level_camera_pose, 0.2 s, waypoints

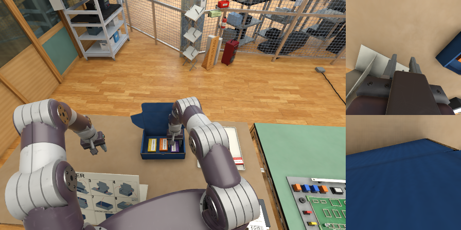R 13 895 500, 0 99 -12, 100 0 1, 56. L -374 757 391, 1 100 0, 95 -1 32, 36. Base. Camera 913, 0 77 64, 100 0 0
R503724375500599488600500501056 L406689348501600500595499532036 B500500500

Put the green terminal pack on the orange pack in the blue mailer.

R503724375500599488600500501063
